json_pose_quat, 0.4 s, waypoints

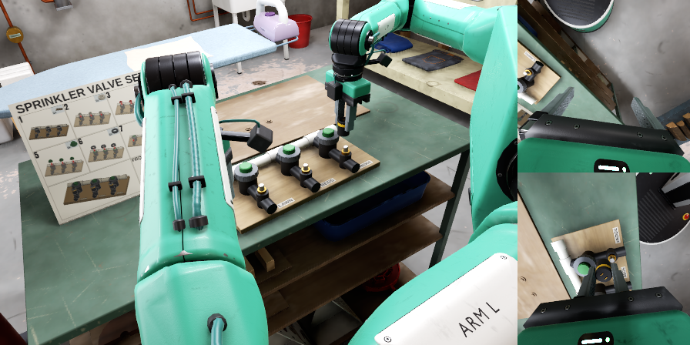R 405 -204 136, 1 0 -100, -76 65 -1, 29. L 500 286 240, 0 0 -100, 0 100 0, 110. Base. Camera 245 624 629, 35 -71 -61, -92 -38 -8
{"right": {"position": [0.405, -0.204, 0.136], "rotation": [0.005, -0.417, 0.909, -0.003], "gripper": 0.029}, "left": {"position": [0.500, 0.286, 0.240], "rotation": [0.001, 0.001, -1.000, 0.000], "gripper": 0.110}, "base": [0.000, 0.000, 0.000]}

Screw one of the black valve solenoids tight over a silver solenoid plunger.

{"right": {"position": [0.393, -0.189, 0.122], "rotation": [0.004, -0.487, 0.874, -0.001], "gripper": 0.019}}
